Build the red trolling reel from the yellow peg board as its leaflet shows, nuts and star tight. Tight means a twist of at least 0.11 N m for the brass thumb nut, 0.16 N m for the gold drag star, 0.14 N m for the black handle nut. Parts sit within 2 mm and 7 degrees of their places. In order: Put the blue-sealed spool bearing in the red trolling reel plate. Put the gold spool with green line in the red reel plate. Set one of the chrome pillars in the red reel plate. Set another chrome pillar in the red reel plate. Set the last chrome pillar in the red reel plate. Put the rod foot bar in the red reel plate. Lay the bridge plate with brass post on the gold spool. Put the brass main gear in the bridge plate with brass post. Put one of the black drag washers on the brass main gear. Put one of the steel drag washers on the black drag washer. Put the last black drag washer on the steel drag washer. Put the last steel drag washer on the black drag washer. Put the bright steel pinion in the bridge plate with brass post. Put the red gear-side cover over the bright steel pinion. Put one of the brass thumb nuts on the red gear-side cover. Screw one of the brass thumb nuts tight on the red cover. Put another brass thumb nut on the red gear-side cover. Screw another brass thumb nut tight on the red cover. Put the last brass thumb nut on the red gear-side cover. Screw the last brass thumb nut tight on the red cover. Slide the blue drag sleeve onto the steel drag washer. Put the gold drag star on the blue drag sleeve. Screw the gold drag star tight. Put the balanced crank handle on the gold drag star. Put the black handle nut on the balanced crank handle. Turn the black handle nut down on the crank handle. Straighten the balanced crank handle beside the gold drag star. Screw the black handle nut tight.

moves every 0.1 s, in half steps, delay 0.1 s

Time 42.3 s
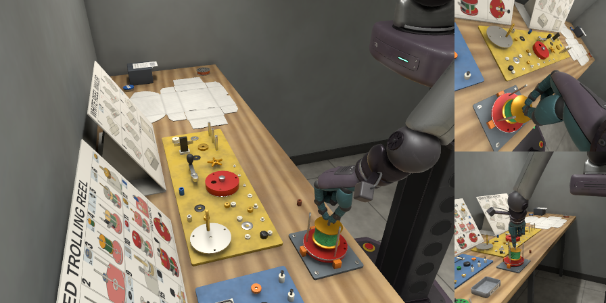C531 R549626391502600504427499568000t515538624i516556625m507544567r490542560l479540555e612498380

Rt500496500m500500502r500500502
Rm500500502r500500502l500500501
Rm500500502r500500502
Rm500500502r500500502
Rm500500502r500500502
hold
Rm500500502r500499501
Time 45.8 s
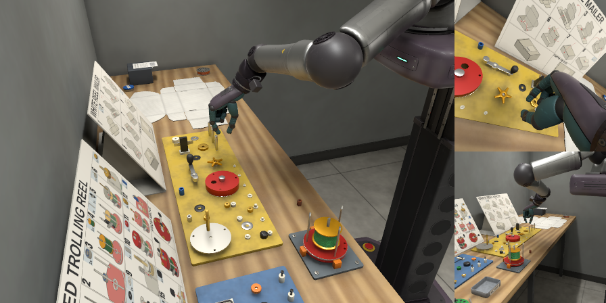C531 R492626490501600501400501494008t515531624i516563626m507544574r490540566l478539559e547551412

R470516560498486501500
R485514530
hold
hold
R501498502
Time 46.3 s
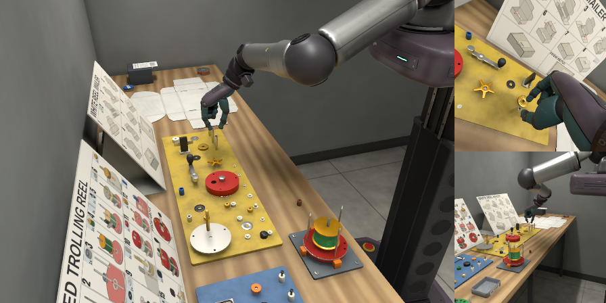C531 R487628499500600500401500485008t515531624i516563626m507544574r490540566l478539559e540555426

hold
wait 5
R502514499
R502528499
R502540499
R503540501
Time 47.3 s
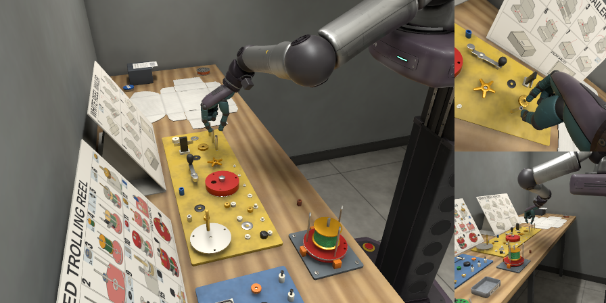C531 R487631499500600500401500486008t515531624i516563626m507544574r490540566l478539559e540555427

R503532501
R503524501e507518503
hold
hold
hold
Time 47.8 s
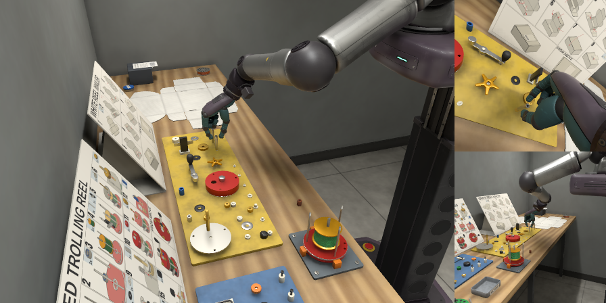C531 R487637499500600500401500486008t515531624i516563626m507544574r490540566l478539559e541559428

hold
Rt500505500i500495500
hold
Rt499505500i500494500
Rt500505500i501494500
Rt500505500i501494500
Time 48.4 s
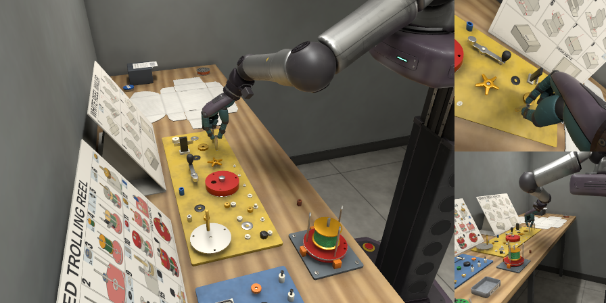C531 R487637499500600500401500486001t515535625i516558626m507544574r490540566l478539559e541559428

Rt501503499i501496499
Rt501506498i501494497m500499497r500500497l500500498
Rm500500497l501500497
Rt500509498i501492498m500500497r500500497
Rm500500497r500500497l501501498
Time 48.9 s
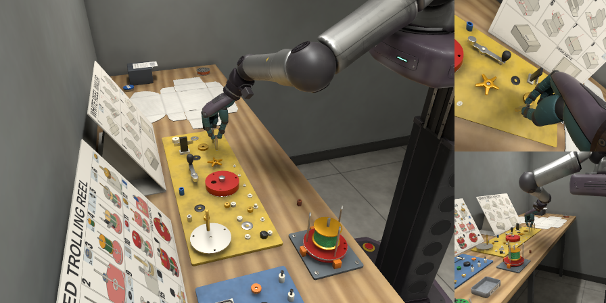C531 R487637499500600500401500486000t515536625i516556626m507544572r490540563l479539557e541559428

hold
Rt501507498i501491497m500500497r500501497l500501498
Rt501506498i501493498
hold
Rr500501500
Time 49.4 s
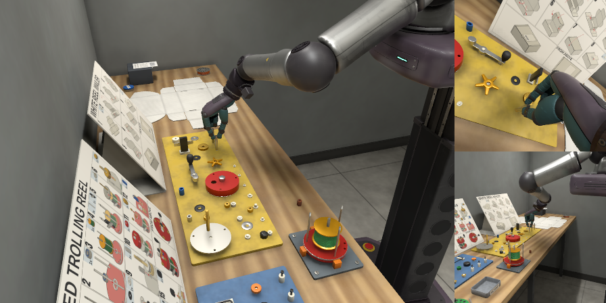C531 R487637499500600500401500486000t515537625i516556626m507544568r490541560l479540554e541559428

R503488501
R503478501
R501466502
R502462499
R502450496
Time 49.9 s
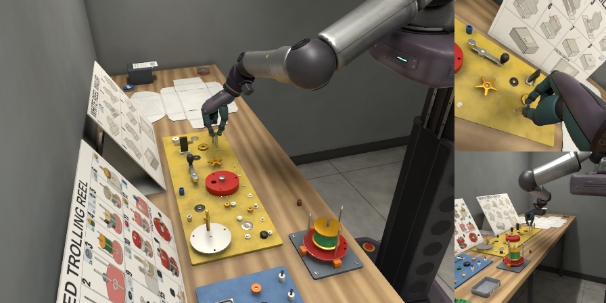C531 R487633499500600500401500486000t515537625i516556626m507544567r490541560l479540554e541557427

R507442489500496500500e501476478
R521434462500486500500e511478461
R535436430500474500500e526482442
R550448400500464500500e540486427
R557464382500458500500e554494419
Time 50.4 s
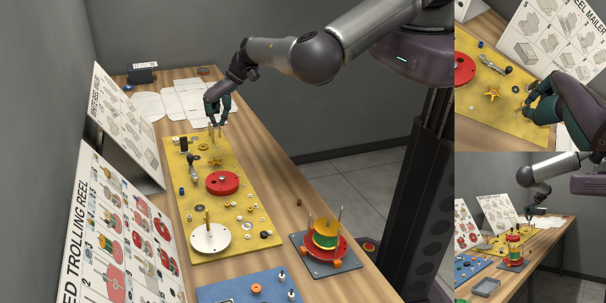C531 R491621492500600500403500477000t515537625i516556626m507544567r490541560l479540554e542553421

R564478373500456500500e563498418
R566482369499454498500e570500418
R567484371499454498500t502507498e576498420
R566484372499454498500i501492497e578490423
R566484372499454498500t502508498e570462426
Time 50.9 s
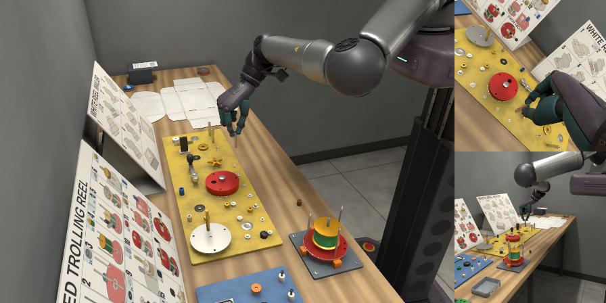C531 R503616466500600501415500448000t515537625i516556626m507544567r490541560l479540554e555552404

R565484370497452499500m500500499r499500499e572456429
R566484369497452499500e580456431
R566484372497454499500e593474437
R566484372499454498500e604480440
R565482370500454500500t501507498i501493498e609482449
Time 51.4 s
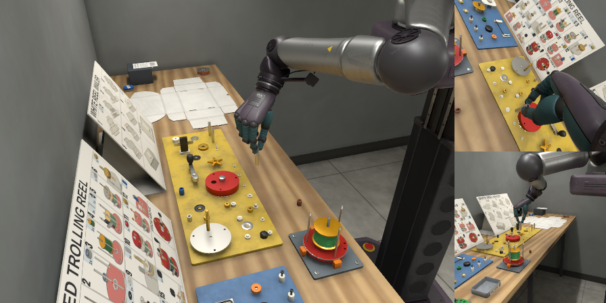C531 R517613439500600500436500423000t516537625i516556626m507544567r490541559l479540554e571545389

R566482372500454500500i501494498e612480454
R566482372500454500500m500500501e614478460
R566482372499454498500t500506498r500500501e610474466
R564482373499454498500l500500501e608478475
R563484379499456498500e601476482
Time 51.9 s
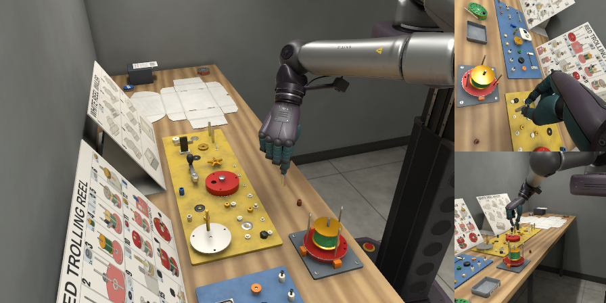C531 R530610412500600501465501406000t516537625i516556626m507544567r490541560l479540554e595541379

R557488389497460499500e591482488
R543500416498470501500
R527512449498480501500
R513516476
hold
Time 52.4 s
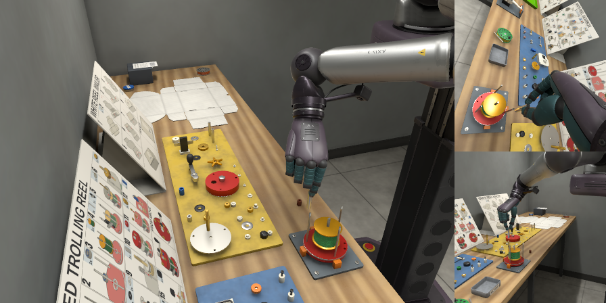C531 R539610393500600500487500401000t515537625i516556626m507544568r490541560l478540555e611538377

hold
hold
hold
R503500505496500500500
R502502508494500501500
R502504508
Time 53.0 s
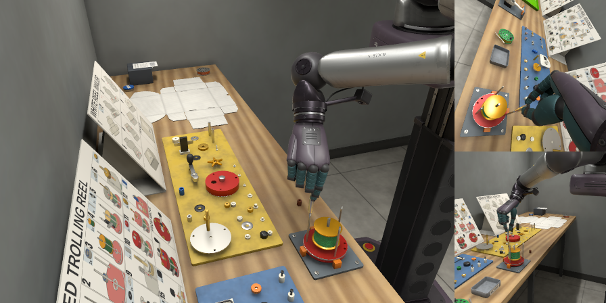C531 R539611392500600499488499401000t515537625i516556626m507544568r490541560l478540555e612538377

R501506506
hold
R502504503
R501504502
R501504502
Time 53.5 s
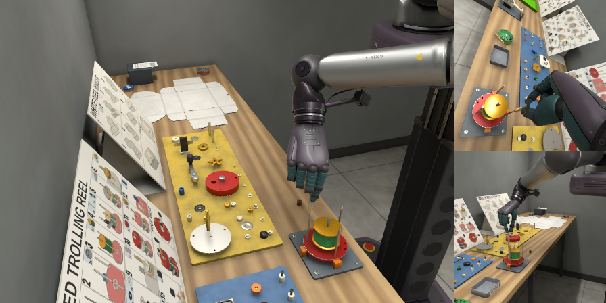C531 R540612393499600497488497401000t515537625i516556626m507544568r490541560l478540555e611539377

hold
hold
hold
R502514503
R504532502e502520503
R504548502e501530506
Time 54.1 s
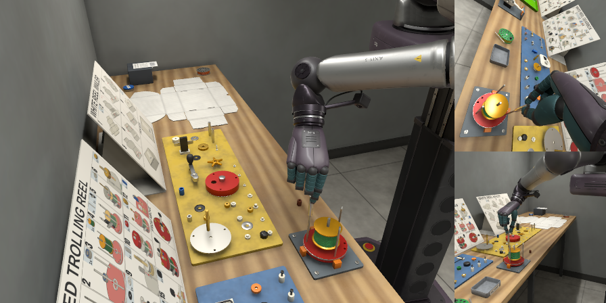C531 R540614393499600497488497401000t515537625i516556626m507544568r490541560l478540555e611539377

R503554501
R501556502
R501556502
R502556503e486514504
R501554502e477498500
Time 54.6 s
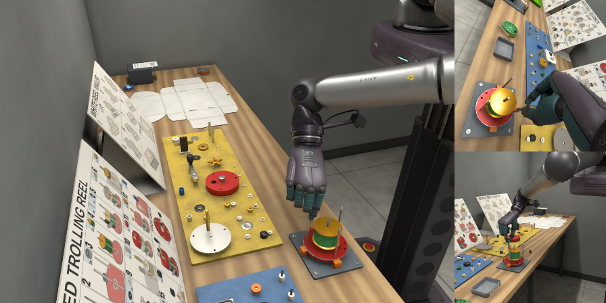C531 R540625392500600497488497401000t515537625i516556626m507544568r490541560l478540555e610545379

R501542502e478494499
R501530502
hold
R501506502
hold
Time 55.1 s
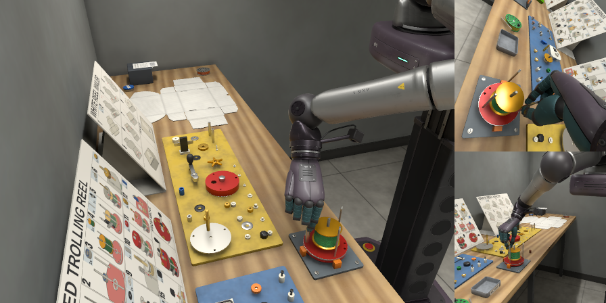C531 R540632392499600497488497401000t515537625i516556626m507544568r490541560l478540555e606545379

hold
Rt500505499i500495499
Rt500502500i500498500
Rt500499500i500501500
Rt500497500i500503500
Rt500495499i499505499
Rt500494499i499506499m500500502r500500502l500500502
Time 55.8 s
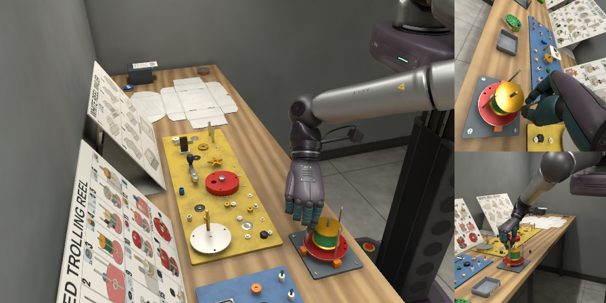C531 R540633392499600497488497401002t515534625i516558626m507544568r490541560l478540555e606545379

Rt500497500i500504500m500500503
Ri500502500m499500504r500500502
Rt500501500m499500505r500500502l500500502
Rm499500505r500500502
Rm500500506r500500502
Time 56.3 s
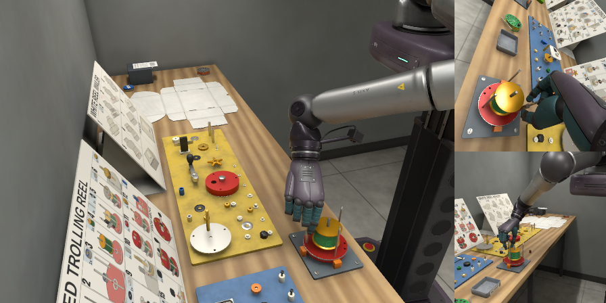C531 R540633392500600497488497401008t515531625i516563626m506544573r490541563l478540558e606545379

hold
Rm500500502r500499501l501499501
Rm500500499r500499501
Rm500500498
R502486503t500499500m500500498
R502464503m500500498
R501442502
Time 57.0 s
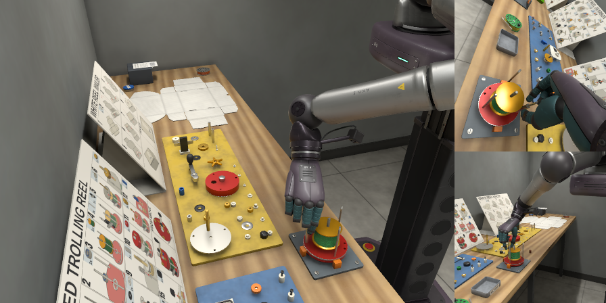C531 R540632392499600497488497401007t515531624i516563626m506544576r490540566l478539559e606545379

R501430502e515464491
R495434515500504500500
R487446536500510500500
R472466566500518500500e459492501
R458484593500526500500e433510510
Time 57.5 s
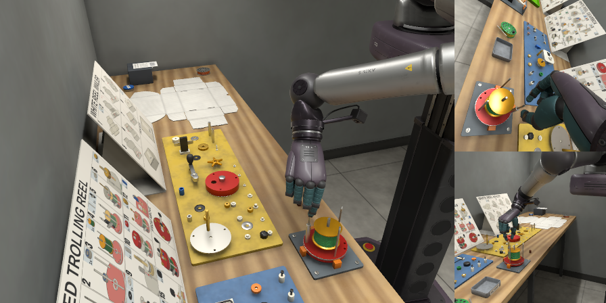C531 R539620394499600498486497401008t515530624i516563625m506544575r490540566l478539559e607539377

R449500614500532500500e414526519
R444506624500534500500e401526525
R443508627500536500500e396528532
R443508627502536499500e393522539
R444508624502536499500e381496546
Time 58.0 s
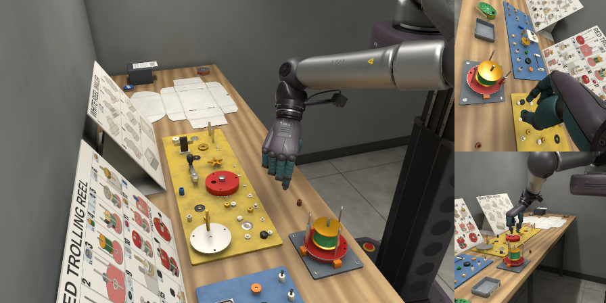C531 R529619416499600498466497406008t515530624i516563625m506544575r490540566l478539559e589542381

R445508626502534499500
R445508626500534500500
R445508626500534500500e399512565
R445508626501536502500e410518568
R444508624503536501500e418520573
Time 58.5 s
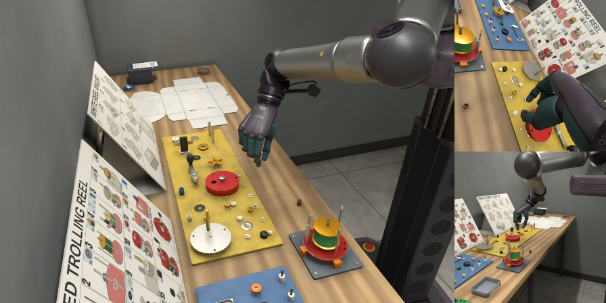C531 R517621441499600498444498417008t515530624i516563625m506544575r490540566l478539559e565543393

R445508626502536499500e420516576
R444508624502534499500e423512581
R443508627500534500500e428514585
R443508627501534502500
R445508626500536500500
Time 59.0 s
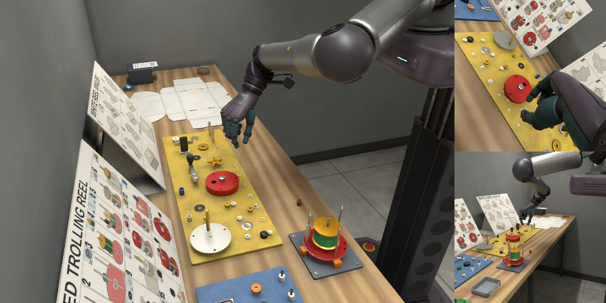C531 R505623467500600499425499434008t515530624i516563625m506544575r490540566l478539559e548547409

R444506624502536499500e444504589
R444506624502536499500e449502591
R444506624503536501500e457506591
R446508621501534502500e461502591
R449508614501532502500e468504587
